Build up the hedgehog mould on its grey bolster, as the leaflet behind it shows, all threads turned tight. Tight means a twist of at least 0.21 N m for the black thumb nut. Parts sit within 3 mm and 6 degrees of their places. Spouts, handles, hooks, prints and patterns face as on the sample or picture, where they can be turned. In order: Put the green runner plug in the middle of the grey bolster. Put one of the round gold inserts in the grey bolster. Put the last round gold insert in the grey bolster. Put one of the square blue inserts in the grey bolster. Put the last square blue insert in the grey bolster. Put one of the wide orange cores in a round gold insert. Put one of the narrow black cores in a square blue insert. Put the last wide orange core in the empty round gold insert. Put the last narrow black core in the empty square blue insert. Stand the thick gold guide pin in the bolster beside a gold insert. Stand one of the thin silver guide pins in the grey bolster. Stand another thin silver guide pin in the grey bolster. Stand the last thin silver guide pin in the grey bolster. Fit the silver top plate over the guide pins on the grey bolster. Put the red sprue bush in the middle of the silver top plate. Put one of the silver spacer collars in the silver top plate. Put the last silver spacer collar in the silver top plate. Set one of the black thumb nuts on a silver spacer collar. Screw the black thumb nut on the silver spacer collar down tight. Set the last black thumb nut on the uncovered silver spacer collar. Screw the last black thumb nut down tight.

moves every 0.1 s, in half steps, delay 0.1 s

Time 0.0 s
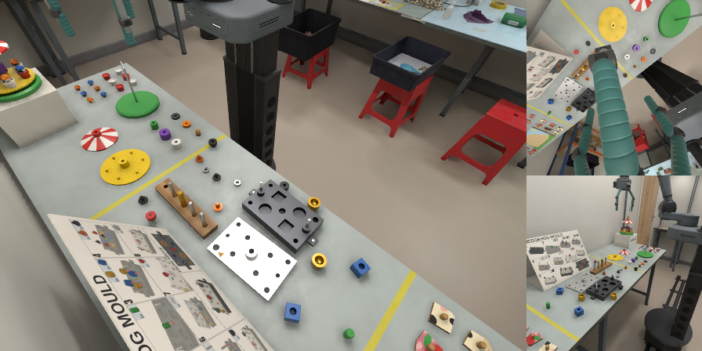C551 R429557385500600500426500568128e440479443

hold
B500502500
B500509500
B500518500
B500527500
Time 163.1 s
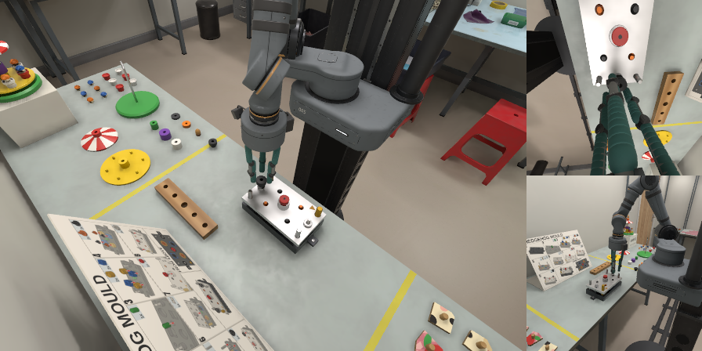C551 R505638363500600501495501400034e510514394

hold
hold
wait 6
R500500497500500500510
R500500497500500500503
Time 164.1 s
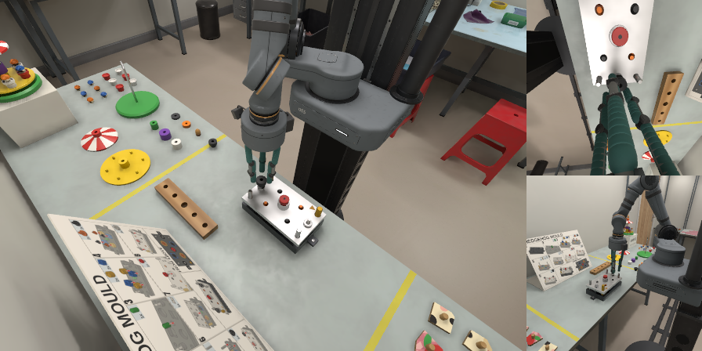C551 R505638363500600501495501400035e510514393

R501500490
R500502482
R499502480
R499502489
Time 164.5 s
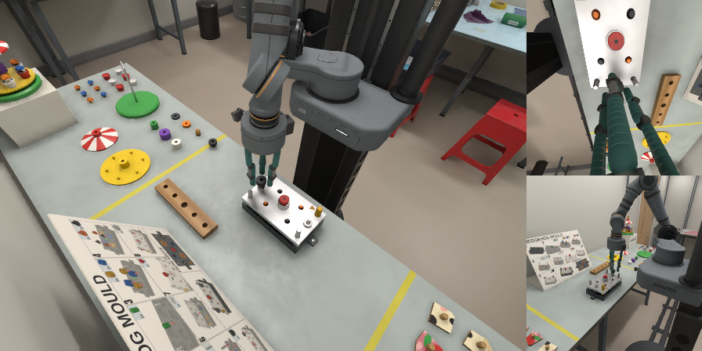C551 R504638359500600501495501400037e510515391

hold
hold
R500500500500500500485
R500500500
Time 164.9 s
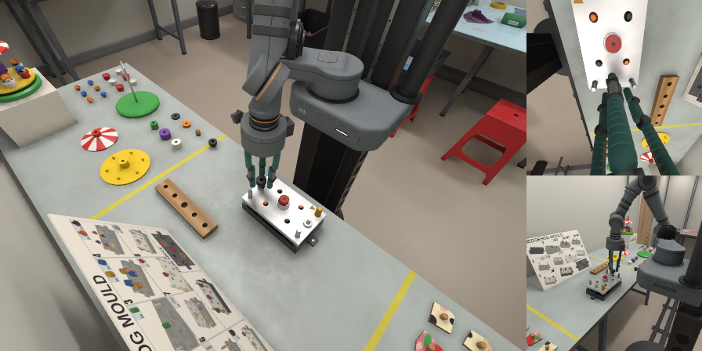C551 R504638359500600501495501400036e510515391

hold
hold
hold
hold
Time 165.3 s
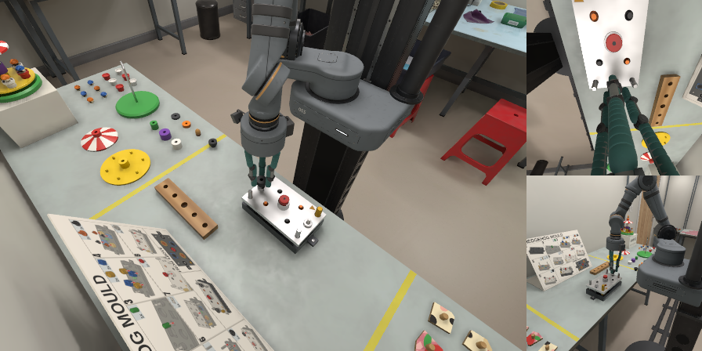C551 R504638359500600501495501400028e509515391

R500498497500500500493
R500498497500500500504
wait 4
R500498497499526502500
R500498497499556502500
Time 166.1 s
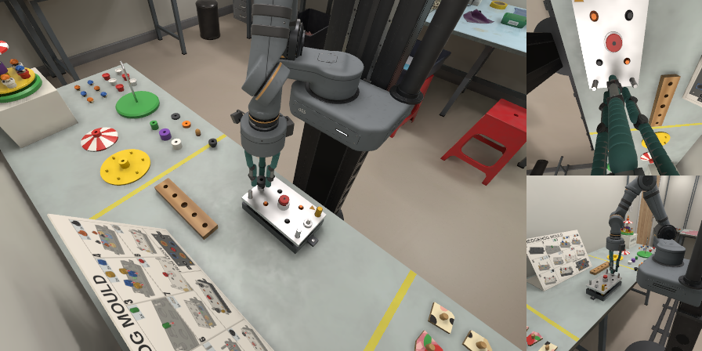C551 R504638359500600501493501400028e510515391

R500500497500580500500
R500500497499598502500
R500500497499606502500
R500500497500606500500
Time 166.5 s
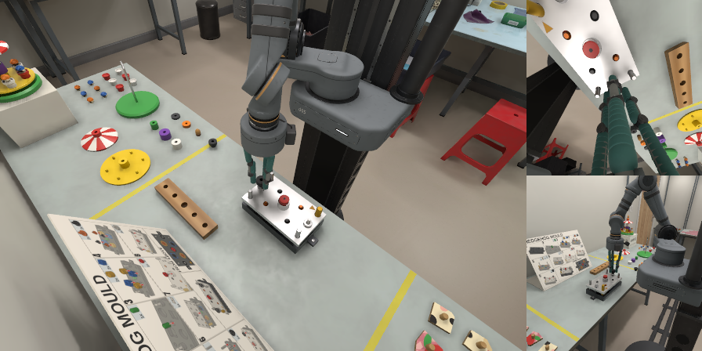C551 R504638359500600501435500424028e510515391

R500500497500606500500e504508511
R500500497499606502500
R500500497499606502500
R500500497500606500500
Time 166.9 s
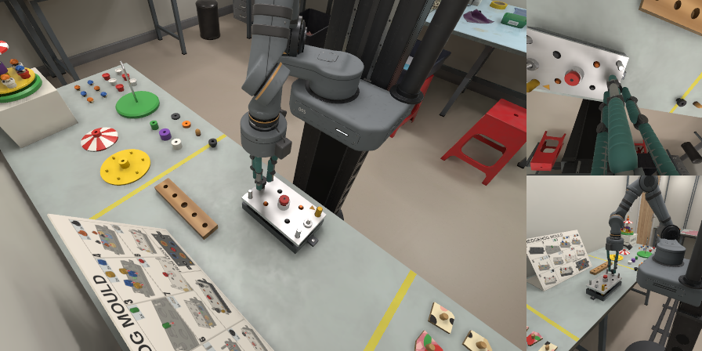C551 R504639360500600501400500494028e510517393

R500500497499608502500
R500500497499608502500
R500500497500608500500
R500500497499606502500
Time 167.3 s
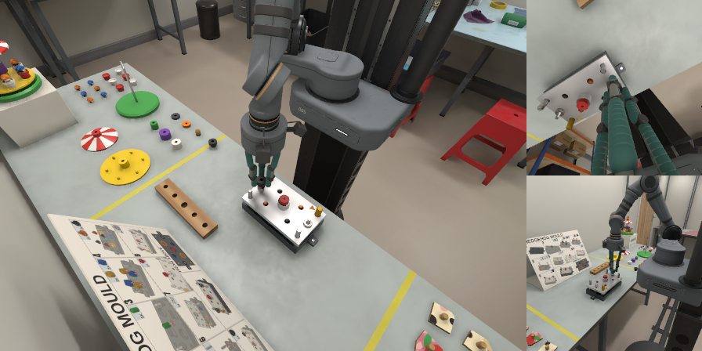C551 R504639359500600501427499568028e511518394

R500500497499606502500
R500500497500606500500e505508512
R500500497499606502500
R500500497499606502500
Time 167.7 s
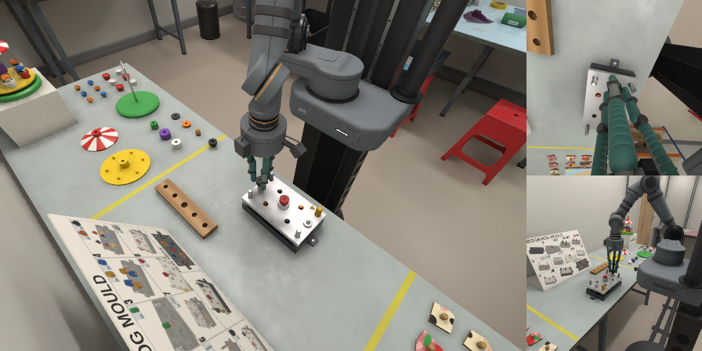C551 R504639359500600501497499600028e512519395

R500500497499608502500
R500500497499608502500
R500500497499606502500
R500500497499606502500
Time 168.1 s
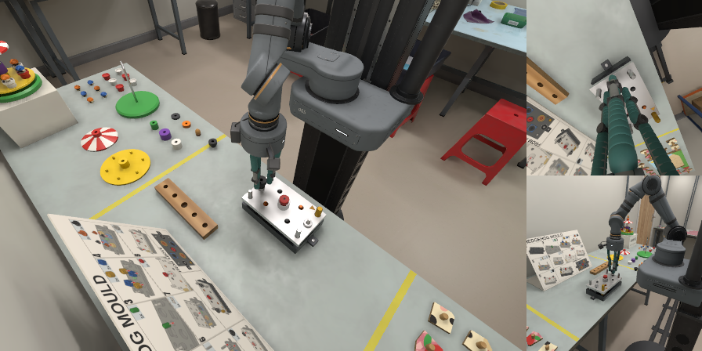C551 R504639359500600501570499571028e512520397

R500500497500606503500
R500500497502602501500e511512509
R500500497500588500500
R500500497499564502510e502500501
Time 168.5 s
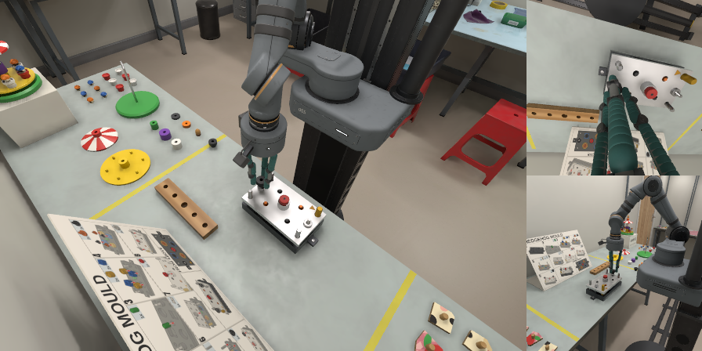C551 R504639359500600501600500502028e514522398

R500500497499518502506
R500500497500470500500
R502498501500430500500
R502500501500406500500
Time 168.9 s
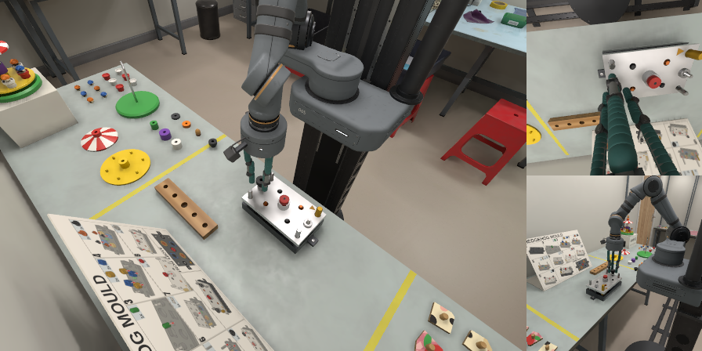C551 R504639359500600501600500501034e513521397

R500500500500396500500
R500500500501394498500
R500500500501394498500
R500500500500394500500
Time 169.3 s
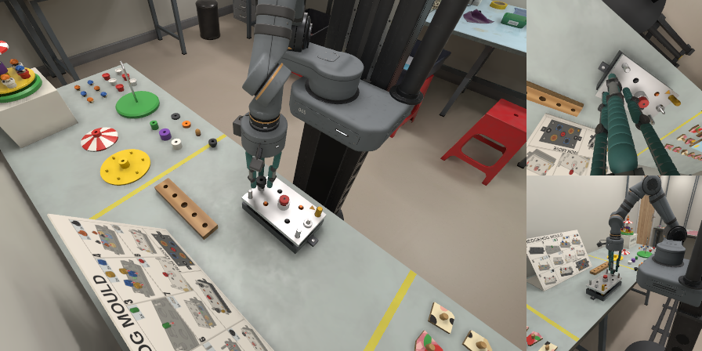C551 R505639359500600501571499571034e512519395

R500500500500396500500
R500500500500396500500
R500500500500396500500
R502500501500394500500
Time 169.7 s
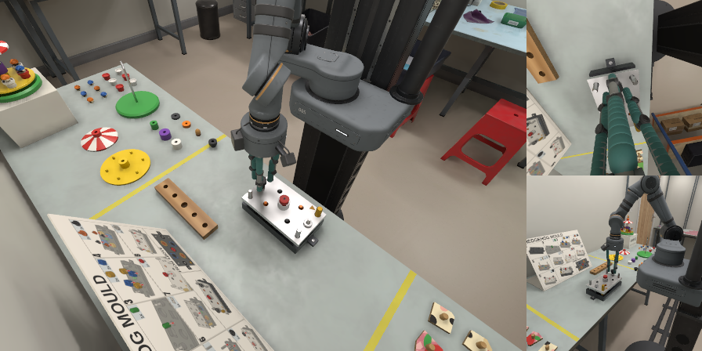C551 R504639359500600500500500600034e511518394

R500500500500394500500
R500500500501396498500e497500495
R500500500501396498500
R499500502500396500500
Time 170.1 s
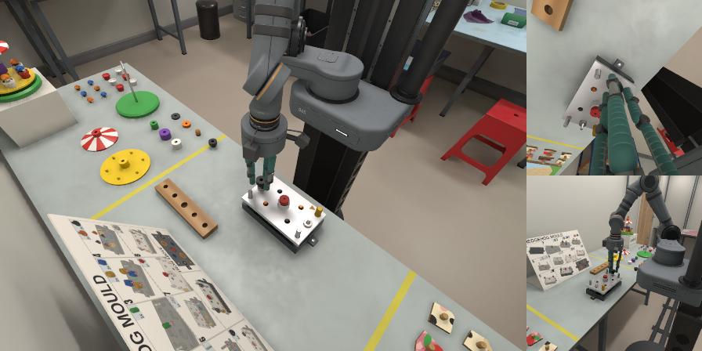C551 R505639359500600500436500577034e510517393

R500500500500394500500
R500500500500394500500
R500500500500394500500
R500500500500396500500
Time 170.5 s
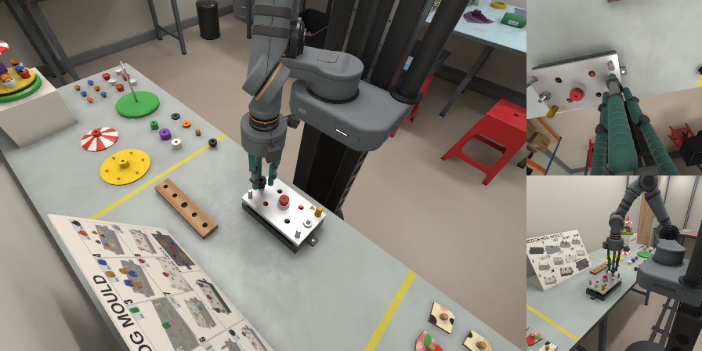C551 R504639359500600500400500499034e510516392

R500500500500396500500
R500500500502394501500
R500500500502394501500e503502500
R500500500500394500500
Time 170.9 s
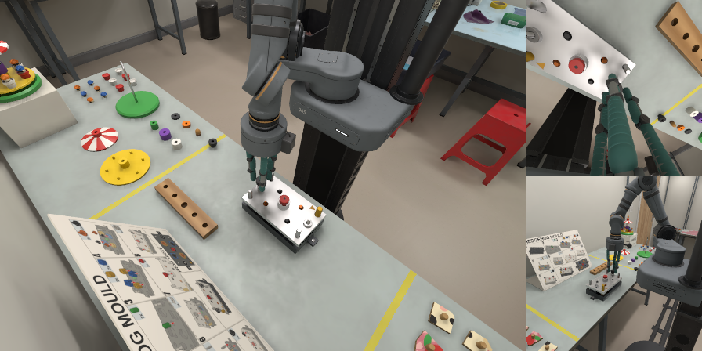C551 R505639359500600501430500428034e510515391

R499500502500396500500
R500500500500396500500
R500500497501394498500
R501500498500394500500
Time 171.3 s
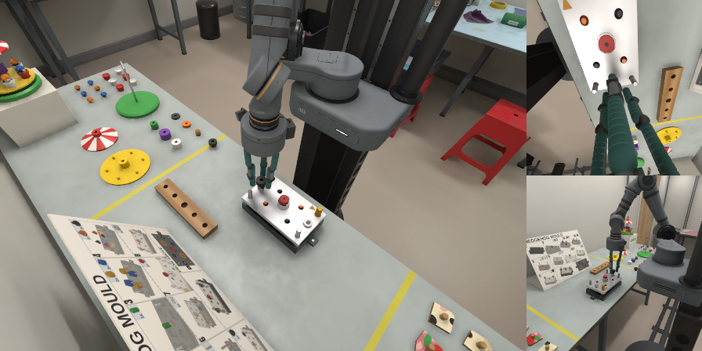C551 R504639359500600500502500400034e509514390

R500500500500396500500
R499500502500400500488
R500502500500418500500
R500500500500442500500
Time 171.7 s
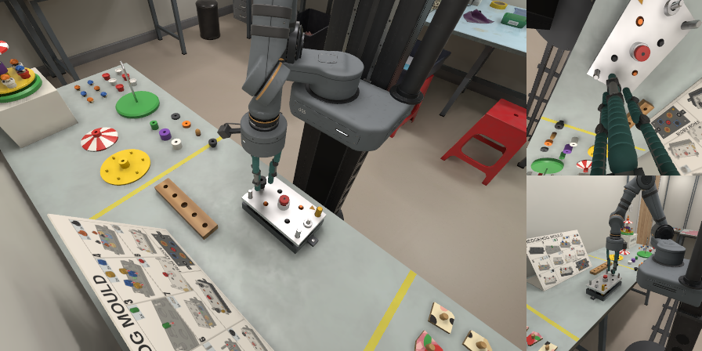C551 R504639359500600500570500429032e509514389

R500500497500468500500
hold
R500500497499498502492
hold
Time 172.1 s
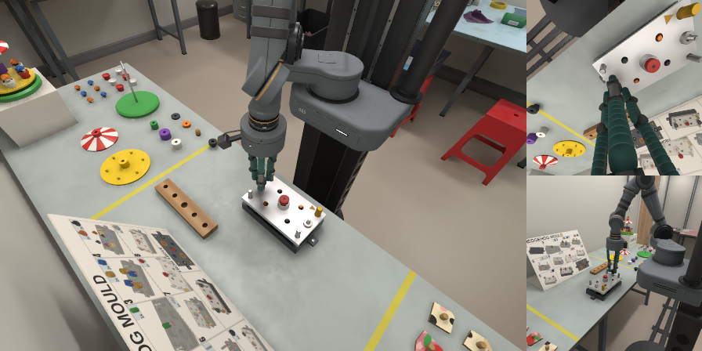C551 R504639360500600501583500444028e509514388

R500500497500502500504
hold
hold
R500500497500528500500
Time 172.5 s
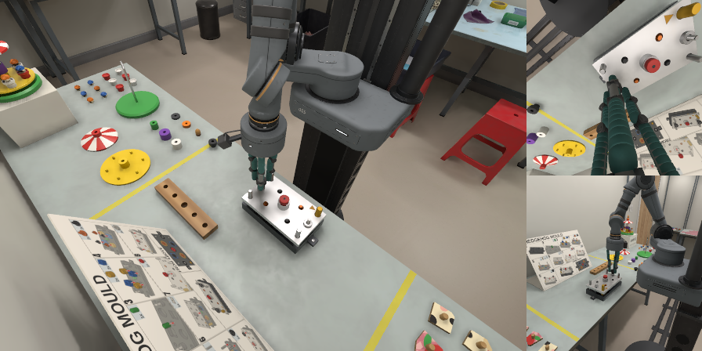C551 R504639360500600501583500444028e509514388

R500500497499558502500
R500500497499582502500e503504508
R500500497500598500500
R500500497499608502500
